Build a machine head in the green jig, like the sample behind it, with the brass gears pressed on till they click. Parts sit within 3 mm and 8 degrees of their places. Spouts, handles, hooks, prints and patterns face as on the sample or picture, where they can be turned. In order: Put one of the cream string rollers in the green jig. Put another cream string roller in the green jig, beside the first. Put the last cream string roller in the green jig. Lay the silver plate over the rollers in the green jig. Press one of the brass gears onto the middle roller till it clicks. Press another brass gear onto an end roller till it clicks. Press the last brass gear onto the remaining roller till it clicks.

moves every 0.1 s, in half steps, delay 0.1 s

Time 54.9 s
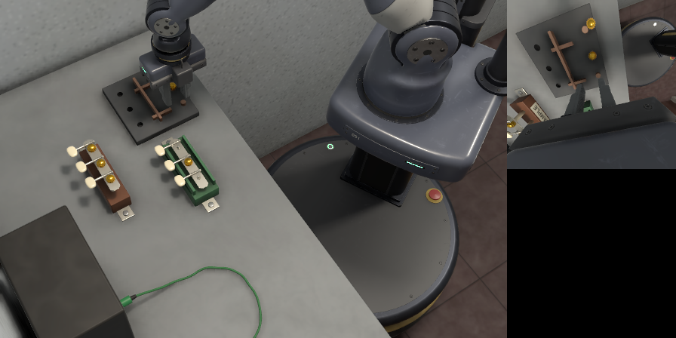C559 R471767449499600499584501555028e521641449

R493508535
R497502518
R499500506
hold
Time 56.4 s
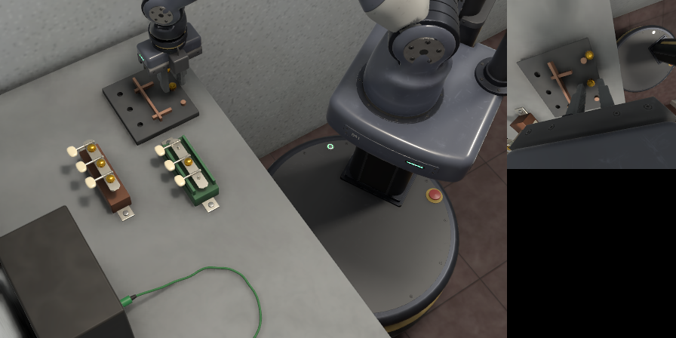C559 R469772456499600500584501555025e517644452

hold
hold
R500498500500500500475
hold
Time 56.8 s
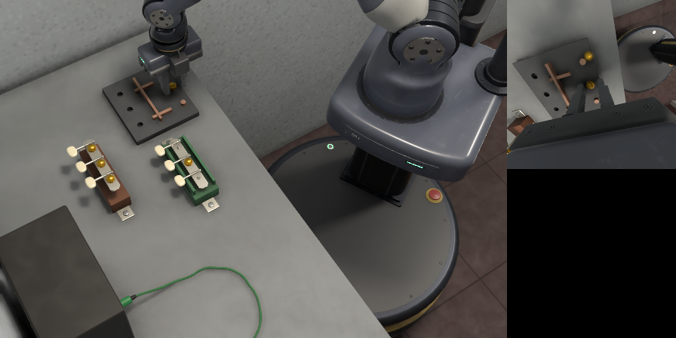C559 R469773456499600500584501555024e517644452

hold
hold
hold
hold
R502488498
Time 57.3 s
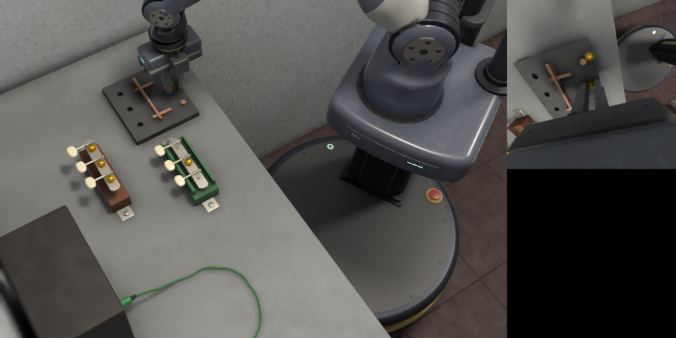C559 R469772456499600500584501555013e517644452

R503474496
R502454488
R505444472
R509460439
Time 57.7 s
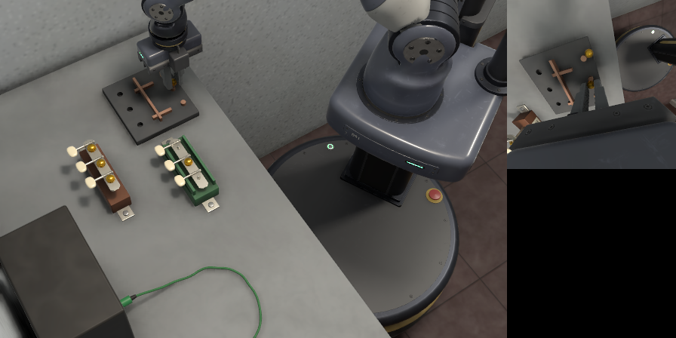C559 R469765454499600500584501555013e523639450

R515484407
R516496393
R515500395
R515502399
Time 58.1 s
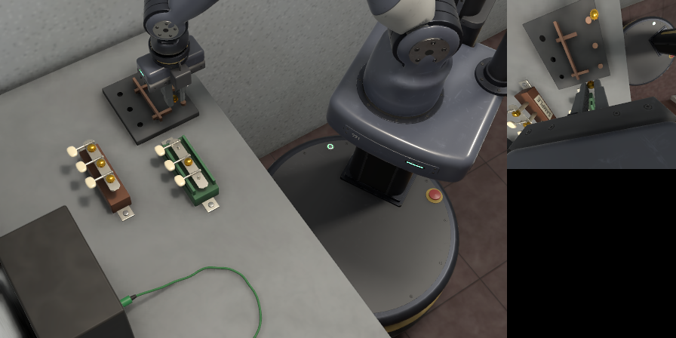C559 R472762434499600500584500555013e526637439

R514504411
R510508437
R507514465
R503514486
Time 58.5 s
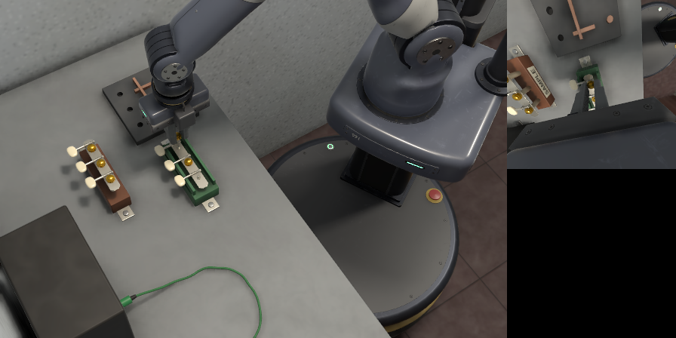C559 R475763418499600500584500555013e525639432

hold
R502502500
R502500500
hold
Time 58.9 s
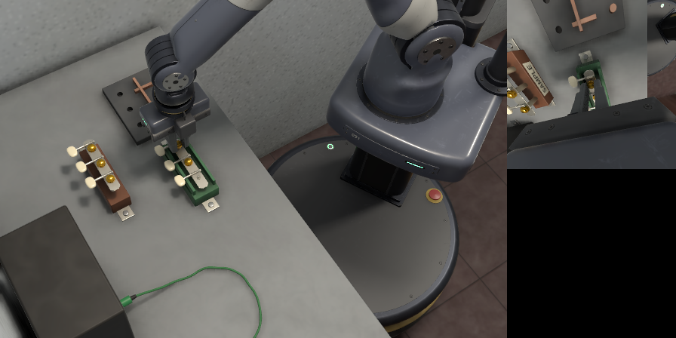C559 R475765417500600500584501555013e525639431

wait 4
R500504502
R502508502
R502508502
R502506502
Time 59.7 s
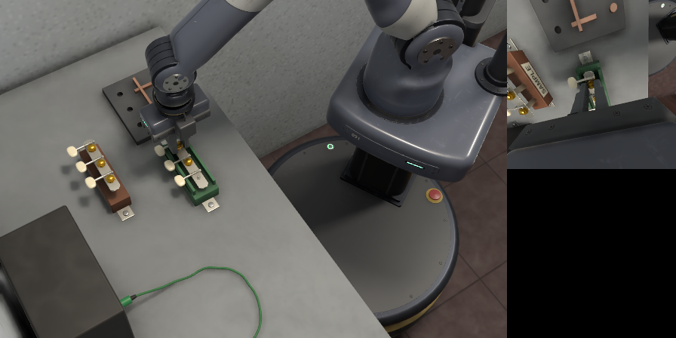C559 R475766417500600500584501555013e524640431

hold
hold
R500500500
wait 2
R502508500
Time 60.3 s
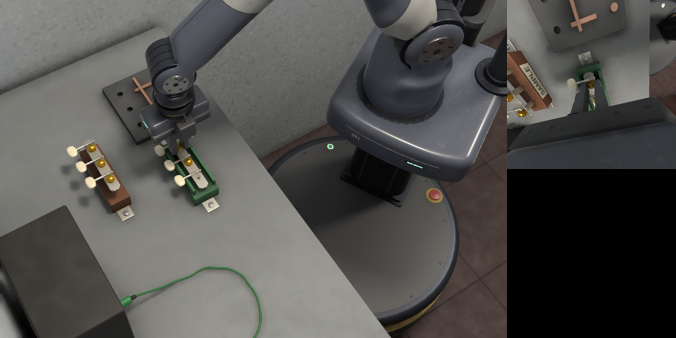C559 R475767417500600500584501555013e523640431

R502516500
R504522501
R504530501
hold
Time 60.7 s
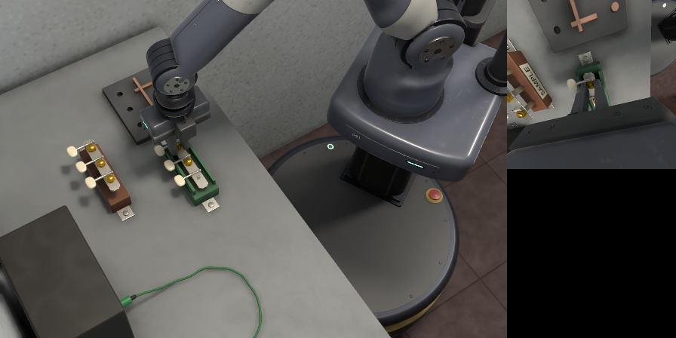C559 R475768417498600499584502555013e523641431

R506528501
hold
hold
R504514501
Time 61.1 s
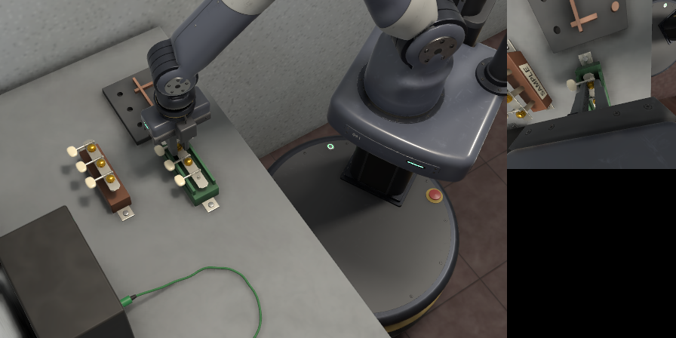C559 R475768417498600499584502555013e523641431

R502502500500500498510
R502500500500500498503
R502498500
R502488500500502500500
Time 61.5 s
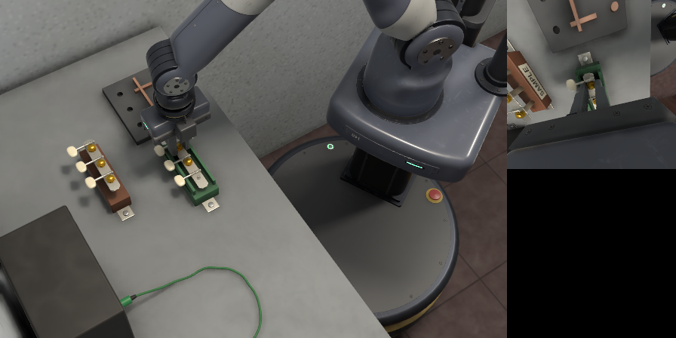C559 R475768417499600500584501555015e523641431

R502476502500506500500
R498462512500516500500
R495462526500526500512
R493478539500532500500
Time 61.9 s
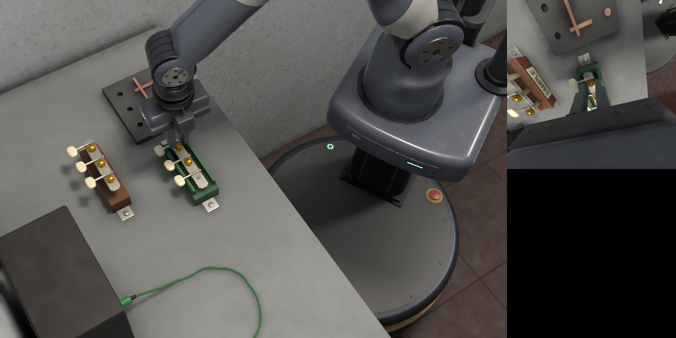C559 R475761420499600500589501545017e527637434

R491494551500536500500
R487506557500538500500
R487510561500538500500
R489512559500536500500
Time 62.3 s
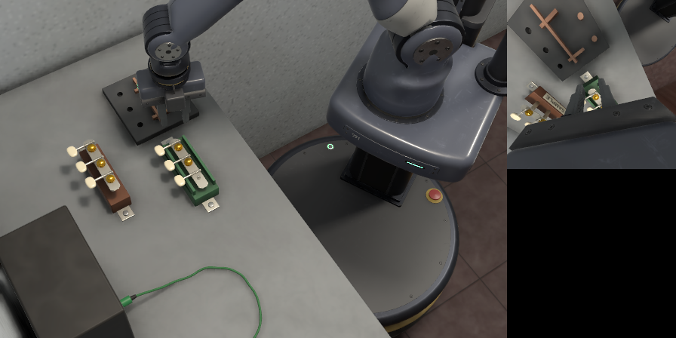C559 R472762431499600499598501519028e525638439

R489512559500538500500
R489510559502538500500
R487510559502536500500
R487510559500536500500
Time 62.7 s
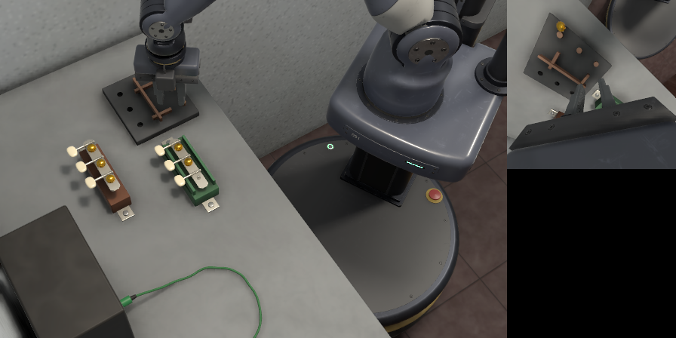C559 R469764444499600500600501491028e522640446

R489512559500538500500
R489512559500538500500
R489510557502536500500
R490510555502534500500
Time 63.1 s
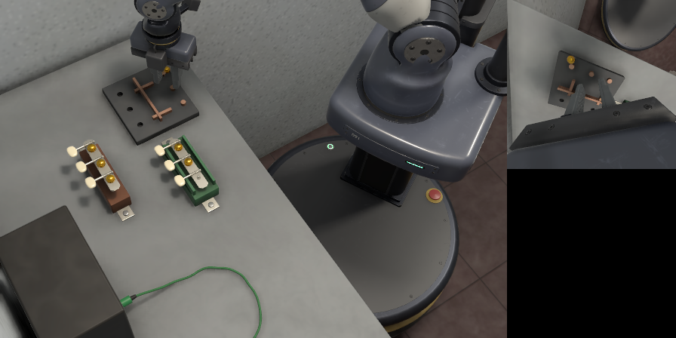C559 R466767457500600500593500463028e519642453

R491508551500532502500
R492506541500524502500
R495506529500514500500
R497502516502506500500
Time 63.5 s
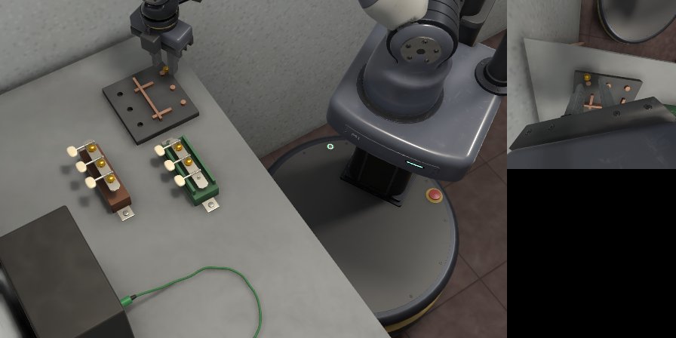C559 R464769466499600499585500447028e517644458

R499500508502502500500
hold
R500500500
hold
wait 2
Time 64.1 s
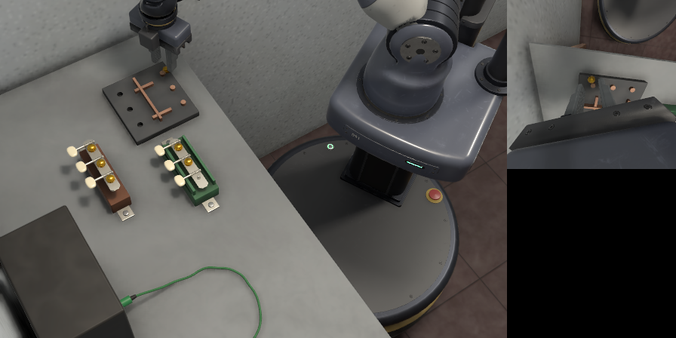C559 R464769468499600500584501446028e517645458

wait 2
R502506500500502500497
R502514500500504500500
R502520498500506500500
R502522498
R502518498500502500500
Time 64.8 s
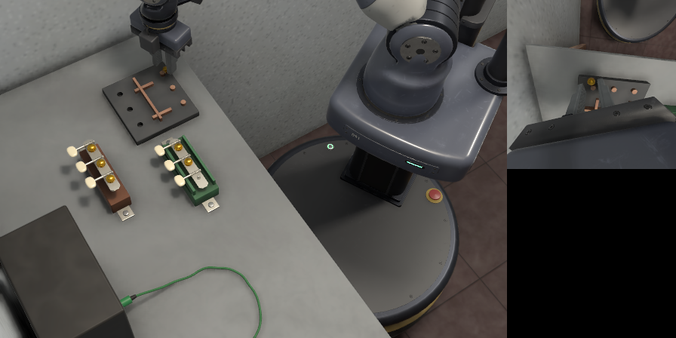C559 R464772467499600500583501444025e515647458

R500512500
R500504500
hold
R502498500500500500475
